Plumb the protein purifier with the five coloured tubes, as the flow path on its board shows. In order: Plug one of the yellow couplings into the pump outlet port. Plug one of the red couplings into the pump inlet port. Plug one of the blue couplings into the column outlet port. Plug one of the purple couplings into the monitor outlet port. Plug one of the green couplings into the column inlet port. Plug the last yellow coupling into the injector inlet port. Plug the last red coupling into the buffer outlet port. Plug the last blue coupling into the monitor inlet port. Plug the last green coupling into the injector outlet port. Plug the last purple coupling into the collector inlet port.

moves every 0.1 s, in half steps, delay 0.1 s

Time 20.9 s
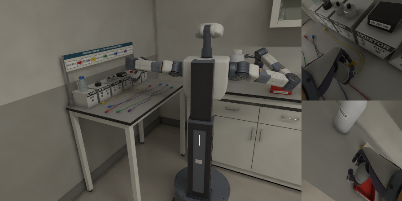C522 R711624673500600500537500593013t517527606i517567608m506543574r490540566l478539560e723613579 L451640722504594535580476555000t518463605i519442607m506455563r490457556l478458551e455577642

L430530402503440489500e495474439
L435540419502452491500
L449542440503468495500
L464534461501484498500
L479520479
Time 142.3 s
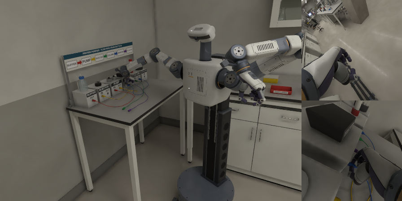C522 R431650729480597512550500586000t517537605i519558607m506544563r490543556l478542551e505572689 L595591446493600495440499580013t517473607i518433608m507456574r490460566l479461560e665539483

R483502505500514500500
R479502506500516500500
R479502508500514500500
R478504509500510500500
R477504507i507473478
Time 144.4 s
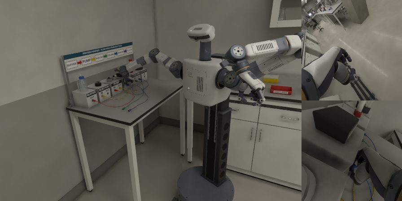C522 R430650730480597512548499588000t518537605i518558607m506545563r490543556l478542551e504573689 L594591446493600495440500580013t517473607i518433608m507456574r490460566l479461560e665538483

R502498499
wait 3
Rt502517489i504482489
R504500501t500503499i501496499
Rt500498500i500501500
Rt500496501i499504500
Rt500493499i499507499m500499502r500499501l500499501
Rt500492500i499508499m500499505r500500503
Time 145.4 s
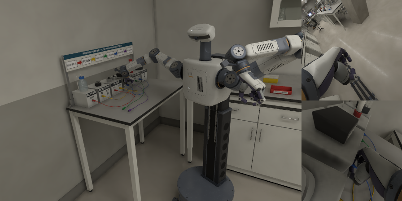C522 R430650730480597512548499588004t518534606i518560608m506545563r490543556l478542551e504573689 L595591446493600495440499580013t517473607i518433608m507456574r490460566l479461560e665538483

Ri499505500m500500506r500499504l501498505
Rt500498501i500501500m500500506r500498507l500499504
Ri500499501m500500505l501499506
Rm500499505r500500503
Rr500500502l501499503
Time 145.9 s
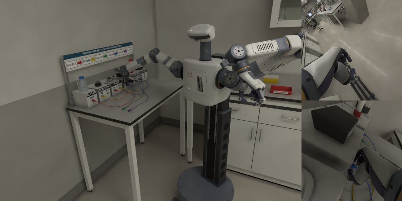C522 R430650730480597512548499588014t518527606i517567607m506544571r490541563l478540556e504573689 L595591446493600495440499580013t517473607i518433608m507456574r490460566l479461560e665538483

Rr500500502
R504496499l500500501
R512488492r500499501l500500501
R527472484
R543452475
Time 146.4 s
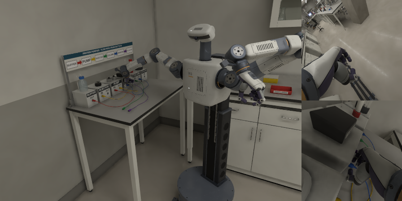C522 R431648729480597512548499588013t518527606i517567608m506544574r490540566l479539559e505572689 L595591446493600495440500580013t517473607i518433608m507456574r490460566l479461560e665538483

R562438463500496500500
R582432451498488501500e595434512
R586440431498476501500e606434507
R568462405498460501500e596446501
R536486379500444500500e570464496
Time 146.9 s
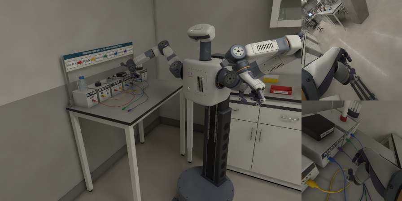C522 R448634717478597509539500592013t518527606i517567608m506544574r490540566l479539560e523559691 L595591446493600495440500580013t517473607i518433608m507456574r490460566l479461560e664538483

R505502367500438500500e541482498
R488508364500436500500e516494499
R479510364498436501500
R480512366498436501500
R479512364498438501500
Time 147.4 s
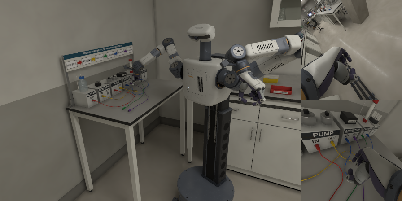C522 R448635685476597498488499599013t518527606i517567608m506544574r490540566l479539560e532554691 L595591446493600495440500580013t517473607i518433608m507456574r490460566l479461560e664538483

R478510365498438501500e472518504
R477510363498438501500e466524506
R478512367498438501500
R478514365498436501500
R478520367498436501500
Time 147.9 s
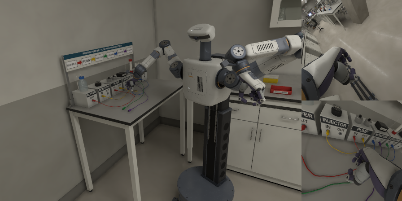C522 R443637652480597486441500580013t518527606i517567608m506544574r490540566l479539560e525558691 L595591446493600495440500580013t517473607i518433608m507456574r490460566l479461560e665538483

R479528369498438501500
R479540377498444501500
R481548393498462501500
R486548417498480501500
R492538442
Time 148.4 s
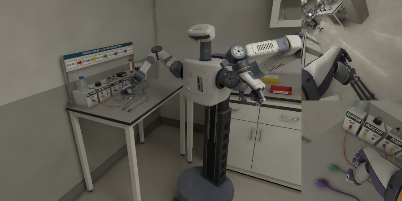C522 R439646623488597478412500548013t518527606i517567608m506544574r490540566l479539560e508568689 L595591446493600495440500580013t517473607i518433608m507456574r490460566l479461560e664538483

R494526466500498500500
R498512486
hold
hold
R498508494
R494518485500498500500
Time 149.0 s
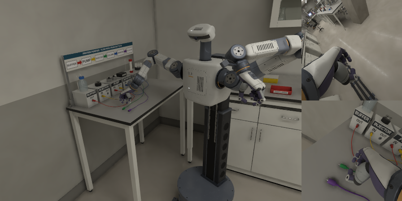C522 R438650616488597477411500546013t518527606i517567608m506544574r490540566l479539560e499575687 L595591446493600495440500580013t517473607i518433608m507456574r490460566l479461560e665538483

R489534476500496500500
R486544475
R491544482
R495534491
R499518498
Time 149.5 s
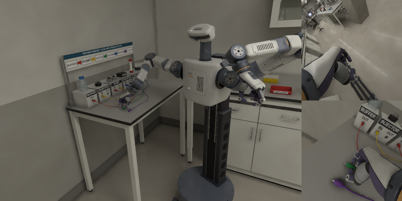C522 R436658612489597477411500545013t518527606i517567608m506544574r490540566l479539560e493581684 L595591446493600495440500580013t517473607i518433608m507456574r490460566l479461560e665538483

hold
hold
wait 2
Rt500505500i501495500
hold
Ri501495500
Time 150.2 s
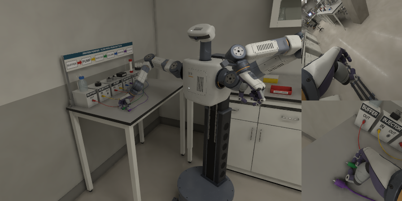C522 R436660612489597477411500545012t518528606i518566608m506544574r490540566l479539560e492583683 L595591446493600495440499580013t517473607i518433608m507456574r490460566l479461560e665538483

Rt500502500i500495500
Ri500495500
Rt500502500i500495500
Rt500499500i500499499
Rt501510495i502490494m500500499r500500499l500500499
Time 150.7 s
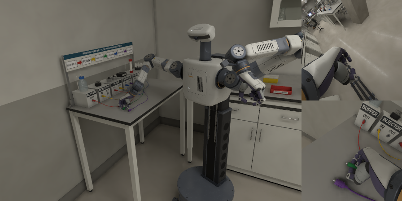C522 R435660612489597477411500545004t518532606i518558608m506544574r490540566l479539560e492583683 L595591446493600495440499580013t517473607i518433608m507456574r490460566l479461560e665538483

Rt503521487i505480485m500500497r500500497l500500497
Rt504528480i506475479l501500497
R500492500t504527482i506476481m500500497r500500497
R500476500t504528481i506474480m500500497r500500497l501501497
R500452500498506501500m500500497
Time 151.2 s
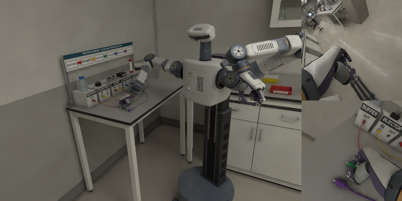C522 R436660612489597477411500545000t518535605i519557607m506544571r490540563l479539557e492582683 L595591446493600495440500580013t517473607i518433608m507456574r490460566l479461560e665538483

R500430500497516497500m500500497r500500497l500500498
R495420512494534493500i507473478m500500497r500500497l500500498
R486428531491550490500
R476448553488562487500m500500497r500501498l500501498
R468468568485568485500
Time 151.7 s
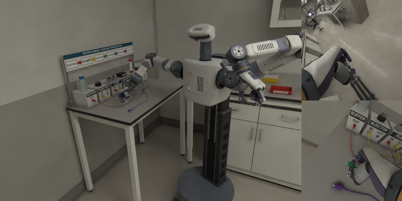C522 R435645614487596476421505561000t518536605i518557607m506544566r491540558l479540553e494580684 L595591446493600495440499580013t517473607i518433608m507456574r490460566l479461560e665538483

R466482576485568485500
R465492581486568487500i507473478m500501498r499501499l500501499e502504501
R465496581487568489500e503506503
R465498581484568494500e506506505
R465502581482568497500r500501499e505498503
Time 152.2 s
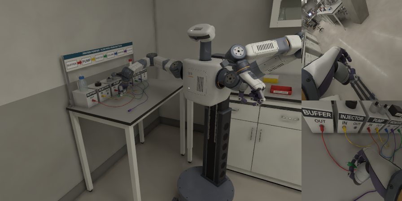C522 R426640631483594472467521592000t518536605i518557607m506544563r490541557l478541551e495580685 L595591446493600495440499580013t517473607i518433608m507456574r490460566l479461560e665538483

R465506581482568501500
R467512580482568501500
R468520578482568503500
R471528573484564503500
R473534564484558503500
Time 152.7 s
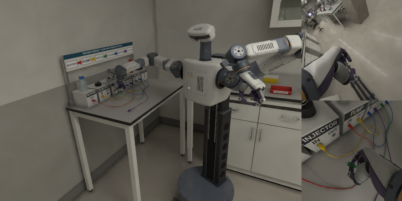C522 R418642651467590472521536591000t518536605i518557607m506545562r490542556l478541551e497579686 L595591446493600495440499580013t517473607i518433608m507456574r490460566l479461560e665538483

R476534553488542501500
R481530541494522500500
R489520526498508501500
R496510514
hold
